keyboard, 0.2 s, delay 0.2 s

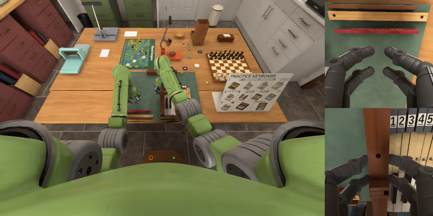R -1 675 481, 0 100 -3, 100 0 0, 23, tips 18 -20 145, 18 20 146, -18 20 146, -18 -20 146. L -198 643 382, 0 100 0, -100 -1 1, 14, tips 19 15 147, 18 -15 147, -18 -15 146, -18 15 146. Base. Head 0 63. Camera 1571, 0 89 45, 100 0 0

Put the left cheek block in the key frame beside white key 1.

R> f5 x15 L> x1
